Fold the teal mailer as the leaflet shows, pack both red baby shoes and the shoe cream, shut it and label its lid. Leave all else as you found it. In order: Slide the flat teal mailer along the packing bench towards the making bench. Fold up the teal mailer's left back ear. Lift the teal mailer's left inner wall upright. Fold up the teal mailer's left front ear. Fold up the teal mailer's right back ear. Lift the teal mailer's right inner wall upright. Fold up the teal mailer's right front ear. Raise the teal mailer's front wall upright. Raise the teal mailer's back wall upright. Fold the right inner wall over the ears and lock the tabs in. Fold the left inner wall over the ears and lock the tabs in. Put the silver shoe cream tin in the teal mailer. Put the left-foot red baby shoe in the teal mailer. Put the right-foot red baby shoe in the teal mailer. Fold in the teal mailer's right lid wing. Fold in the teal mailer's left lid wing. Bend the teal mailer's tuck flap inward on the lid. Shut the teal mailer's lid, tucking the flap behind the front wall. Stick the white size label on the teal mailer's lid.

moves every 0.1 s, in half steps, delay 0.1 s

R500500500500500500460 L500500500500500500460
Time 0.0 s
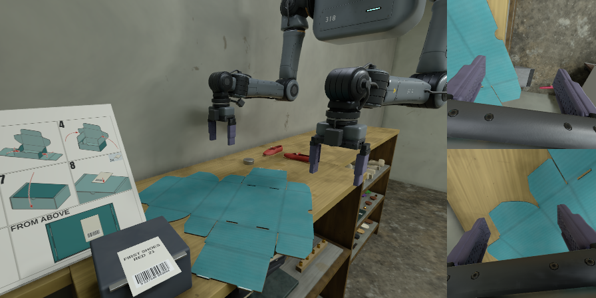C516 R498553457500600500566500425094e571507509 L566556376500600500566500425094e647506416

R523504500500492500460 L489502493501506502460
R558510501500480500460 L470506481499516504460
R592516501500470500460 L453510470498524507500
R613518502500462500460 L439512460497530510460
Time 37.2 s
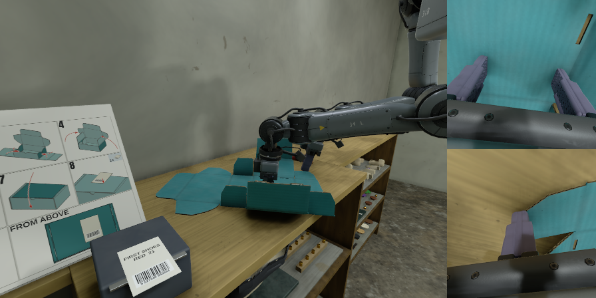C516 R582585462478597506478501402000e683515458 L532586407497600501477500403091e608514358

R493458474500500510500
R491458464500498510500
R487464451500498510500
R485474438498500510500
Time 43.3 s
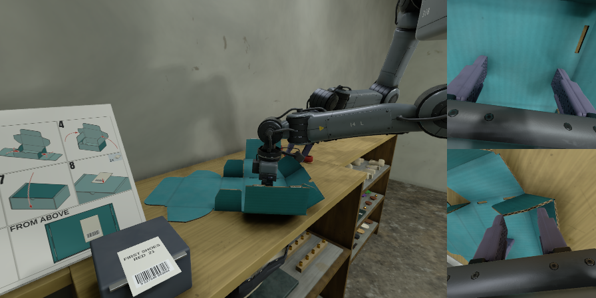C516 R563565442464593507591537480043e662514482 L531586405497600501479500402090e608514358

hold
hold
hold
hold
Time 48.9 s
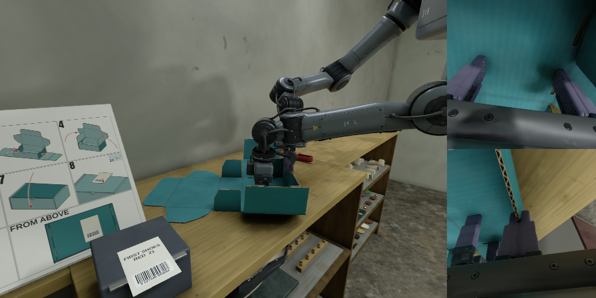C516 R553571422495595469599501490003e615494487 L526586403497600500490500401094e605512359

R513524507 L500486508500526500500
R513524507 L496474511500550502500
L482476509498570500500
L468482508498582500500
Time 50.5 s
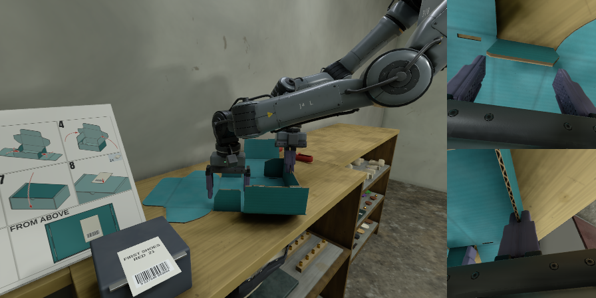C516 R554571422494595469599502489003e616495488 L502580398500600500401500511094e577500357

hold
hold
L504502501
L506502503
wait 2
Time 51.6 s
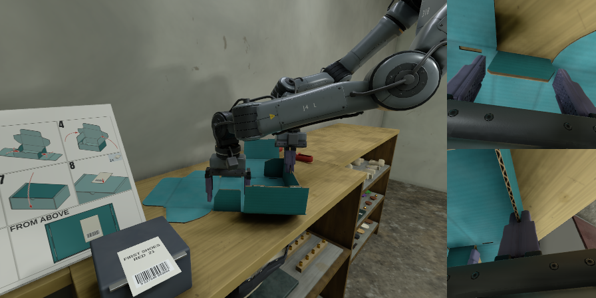C516 R554571422494595469599502489003e616495488 L502580391500600500401500511094e579502352

L522498494
L522492494
L525482497
L529474497
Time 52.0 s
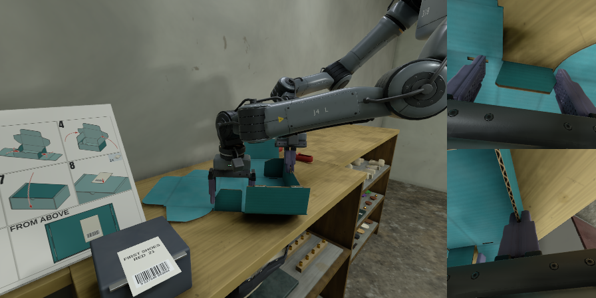C516 R554571422495595469600502491003e615494488 L505578389499600500401499510094e584505351

L535472499501500496500
L541472498499500494500
L549476497
L556484494498502491500
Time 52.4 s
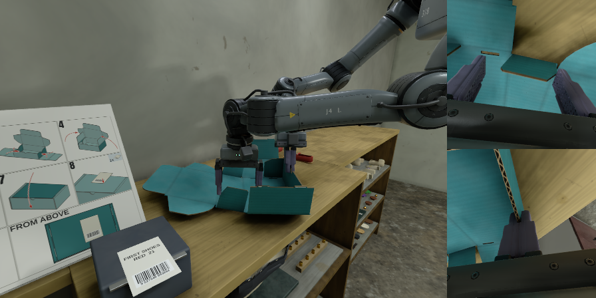C516 R554571422496595469600501492003e615494488 L510570389499600501400499510094e592509352

L560490495498502489500
L564500496498500489500
L566508494
L564518494500500490500
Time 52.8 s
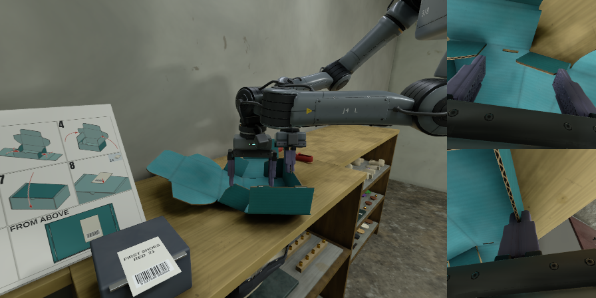C516 R554571422497595469600501492003e615494488 L520564388500600500401500510094e602513355

L562526496
L558532495
R509524504 L550536495
L542538496
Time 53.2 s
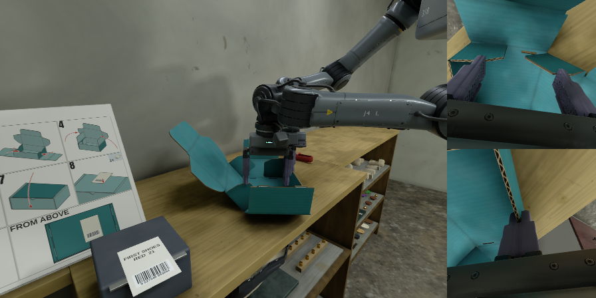C516 R554571422496595469600501492003e615494488 L529564387498600501401498510094e611515354

L533542496498500489500
L523544494
L519542496
hold
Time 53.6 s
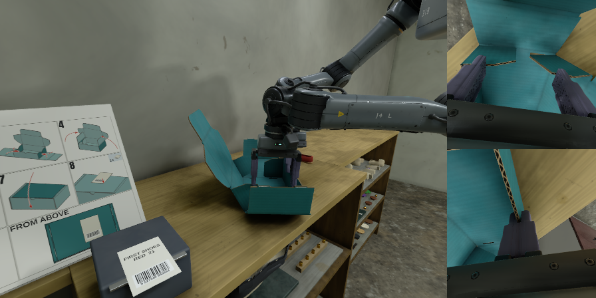C516 R554571422496595469600501492003e615494488 L532565387496600500401496511093e613515352

hold
hold
L523496494
L532460494
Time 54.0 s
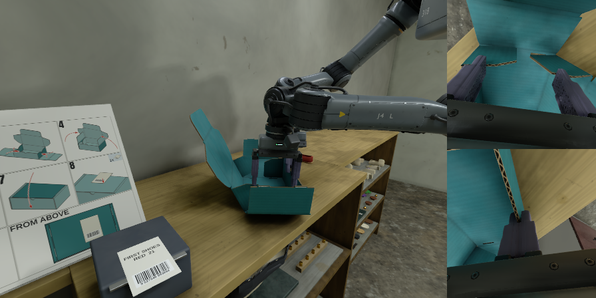C516 R554571422496595469600501492003e615494488 L533565387497600500401497511094e614516351

L518456499500500490500
hold
hold
hold
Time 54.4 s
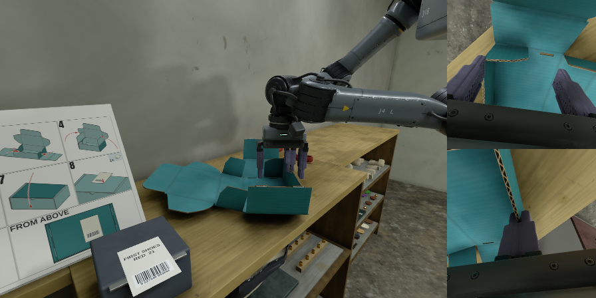C516 R554571423495595469600502491003e615495488 L536559386502600500401502511094e617515359

hold
L481500503
L456500504500498500500
L436500504500498502500
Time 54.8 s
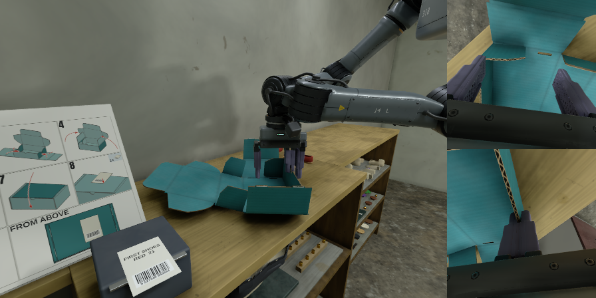C516 R554571422495595469600502491003e616495488 L531559387502600500401502510094e612514359

L428502505
L424502506502498502500
L424504506
L428514505
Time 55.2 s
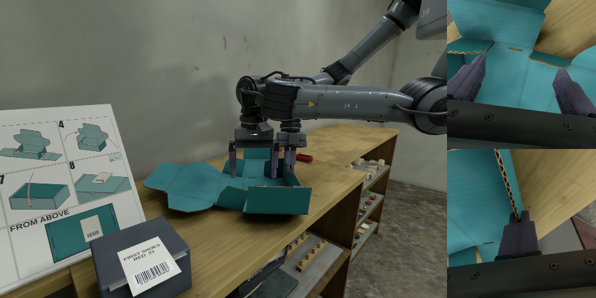C516 R554571422495595469600502491003e616494488 L514559388501600500400501509094e595510358

L436526504
L463548503500498502500
L488568500
L502566498
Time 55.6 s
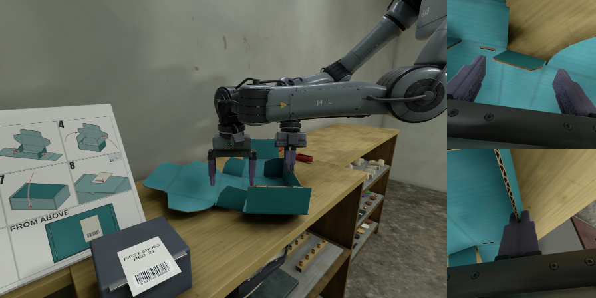C516 R554571422495595469600502491003e615495488 L504569389501600500400501508094e584505353

L504550499
L504526501
L504508501
hold
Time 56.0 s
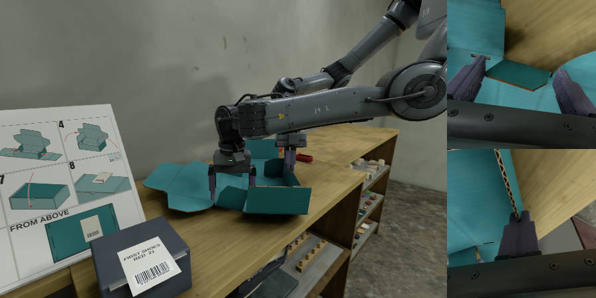C516 R554571422495595469600502491003e616495488 L504576389501600500400501508094e583504352

hold
L533484498500502498500
L560466495
L562468496501500496500
L554478496499500494500
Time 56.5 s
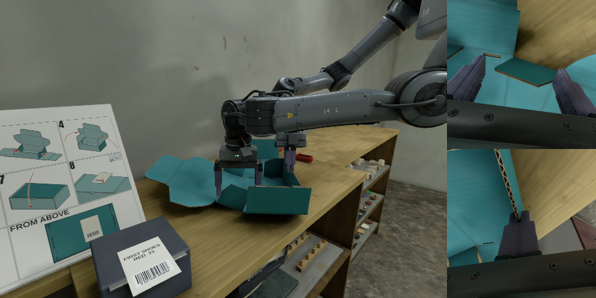C516 R554571423495595469600502491003e615494488 L510571388500600501400500509094e590508352

L554486496497500493500
L558492495497500493500
L556500496499500494500
L553506498
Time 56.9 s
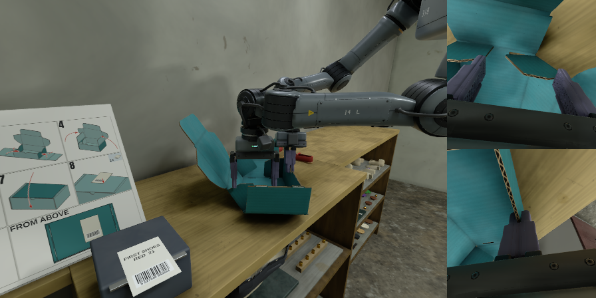C516 R554571423495595469600502491003e615494488 L522566387502600500400502508094e603513356

L551512498
L549516499
L539518497
L531518498
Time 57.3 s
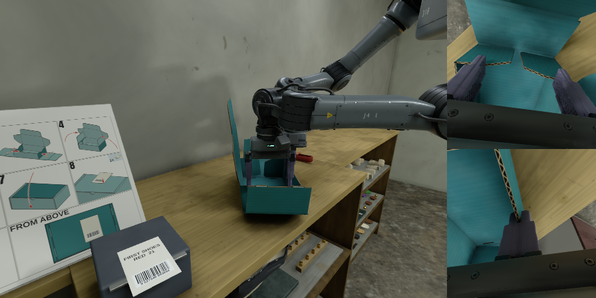C516 R554571423495595469600502491003e616494488 L531567387502600500400502508094e611515355

L523520498
L521524498499500496500
L519524497499500496500
hold
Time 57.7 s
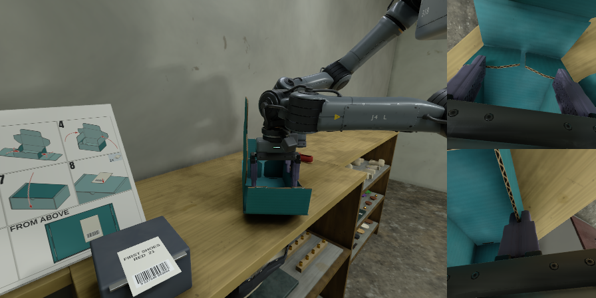C516 R554571423496595469600501491003e615494488 L532567387501600500400501508094e612515354

hold
R507516505502502500540
R502510509502498500540
R500508508502498500540
R502506509504502503540
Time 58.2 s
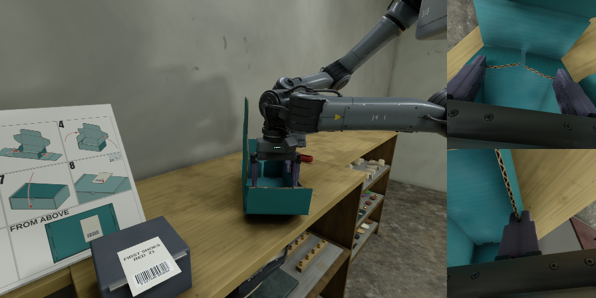C516 R554571423496595469600502493003e615494488 L532567387502600501400501507094e613515354

R506490523516504513540 L517524497
R511468539524506523533
R506452556525522527500
R497446569521542526500
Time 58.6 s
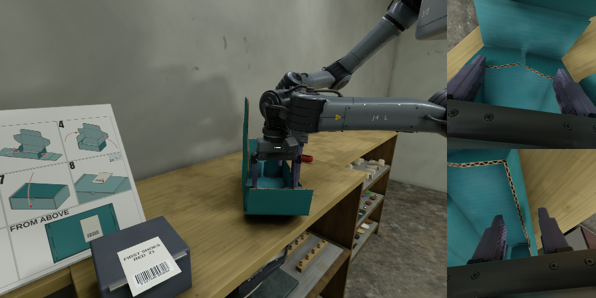C516 R554565431479597484597518485050e620494496 L533567387502600501400502508094e613515354

R484448574503566519500
R473454578483584515500
R468456579473590513500
R469458578467590514500
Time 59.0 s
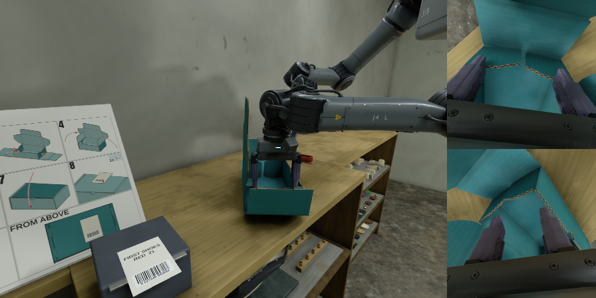C516 R548553449461592495569525432050e630495504 L533567387502600501400502508094e613515354

R471468576464588516500
R478478573462586517500
R486490564458586518500
R492502562453584520500
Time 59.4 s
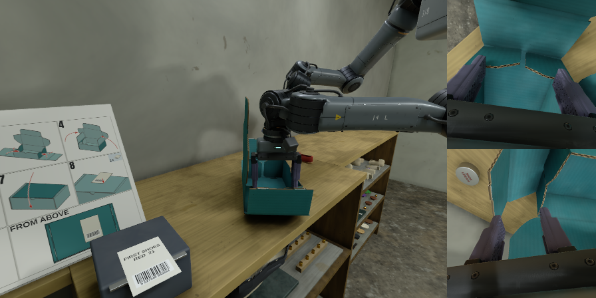C516 R542548465448585499507503400050e644498508 L533567387502600500400502508094e613515354

R495508560451580521500e573508512
R495510558451578523500e568508505
R496510554446576524500e563516490
R496520550446572524500e557522478
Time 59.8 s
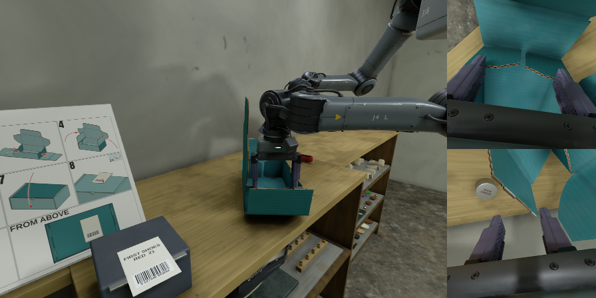C516 R540549478435576503452463421050e659501508 L533567387502600500400502508094e613515354

R497550538460552519500e538520473
R500580520475530512500e516520470
R502598502489512506500e500518469
R503596484498502502500e488518469
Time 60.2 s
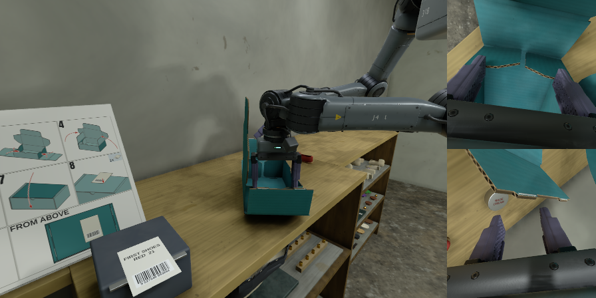C516 R538561484429571506438443447050e664504503 L533567387502600500400502508094e613515354

R501560451
R499520422
R498500414
R497490420
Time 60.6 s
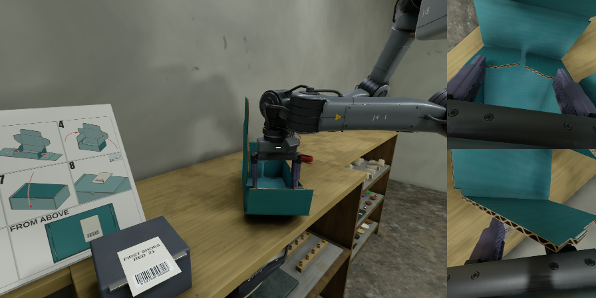C516 R537571470429570506438442447050e660509493 L533567387502600500400502508094e613515354

R499488429
R503494431e482508478
R502496437e479506482
R503494442
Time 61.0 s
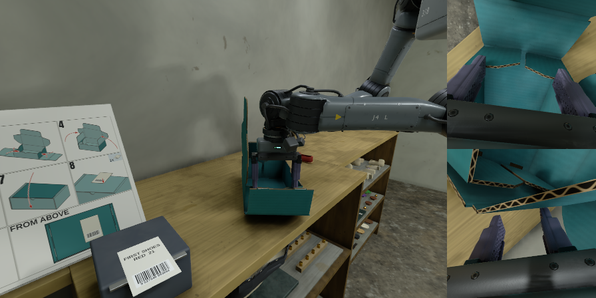C516 R536567456428570506438441448050e657511488 L533567387502600500400502507094e613515354

R503494452
R503502452503492494500
R502514466518468481500
R503516474535442468500
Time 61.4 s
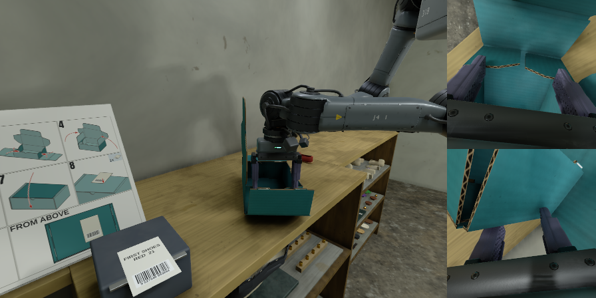C516 R535566448432573504441448438050e653512485 L533567387501600500400501508094e613515354

R502522478542430461500
R504528478542428459500
R505530483542430461500
R505532485537436464500
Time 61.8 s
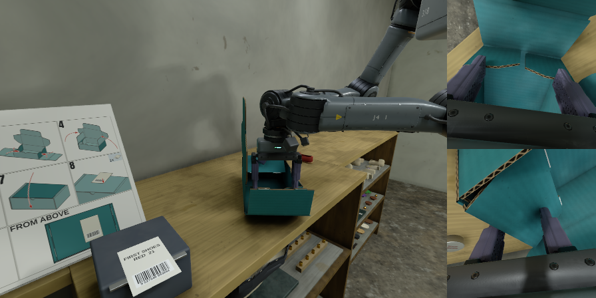C516 R535570444455589501475488404051e639509483 L533567387501600500400501508094e613515354

R504538491523460476500
R503542494508486491490
R505550495498498498490e485494503
R507552495498500500490e489494504
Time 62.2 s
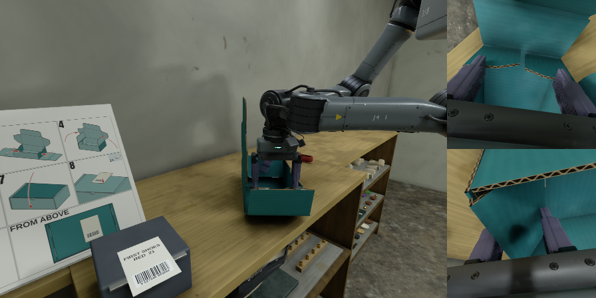C516 R535578443465594504492501400051e631507481 L533567387501600500400501508094e613515354

R506538503
R508524502498502502490 L515524499501502496500
R508516510498502502490
R508512510500502500490
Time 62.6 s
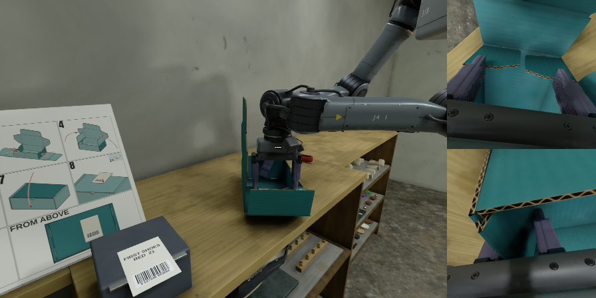C516 R535581445465594503493500400034e631506482 L533567387501600500400501508094e613515354

R509506516504502501490
R508504520508502500490
R507502518508504500490
R504502513508504500500
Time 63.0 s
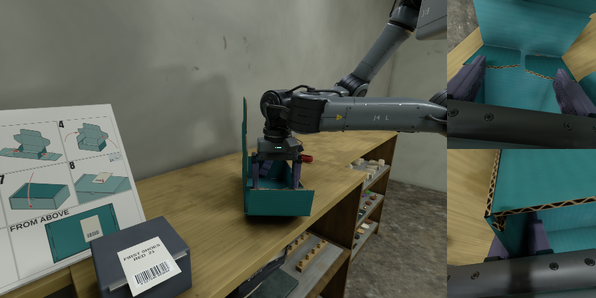C516 R535581447465594505492503400018e631506483 L533567387501600501400501509094e613515354

R504506511508502502494
R504510509
R504518509504502501500
R504530509
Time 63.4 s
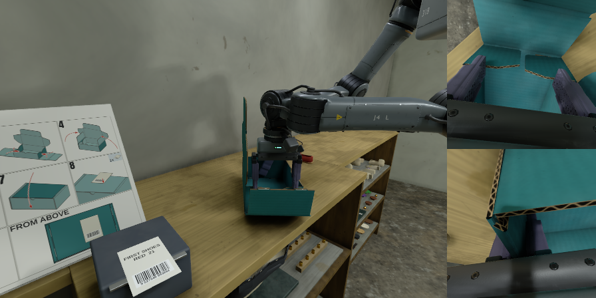C516 R536582448465593507493504400017e631506483 L533567387501600501400501509094e613515354

R504538509
R506544509504504499510
R508544510
R508544510
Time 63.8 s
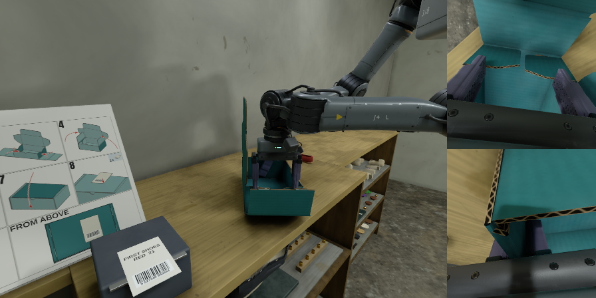C516 R535583448465593506492504400017e631506483 L533567387501600501400501508094e613515354

R505498497500500500500 L504502499500500500500
R503492496
R498500498499500504490
R497502504
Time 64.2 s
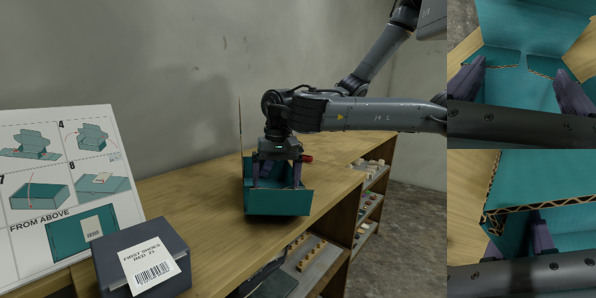C516 R536583447466594506493504400026e631506482 L533567387501600501400501508094e613515354

hold
hold
hold
hold
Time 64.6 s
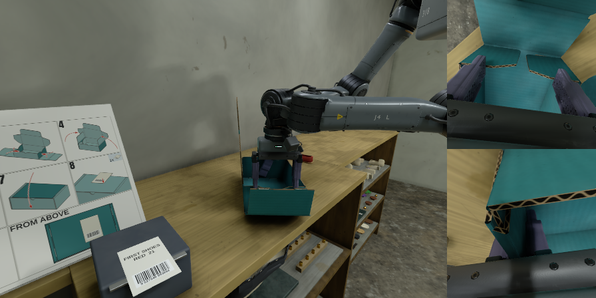C516 R535583448466594506493504400017e631506482 L533567387501600501400501508094e613515354

R501512504504502503500
R502520509507504503500
R504520509
R505518507
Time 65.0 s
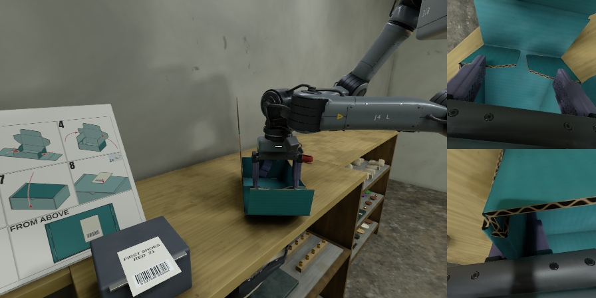C516 R535583448465593509492506401018e630506483 L533567387501600501400501508094e613515354

hold
hold
R504506501502500502504
R504496499502500502491
R504494499
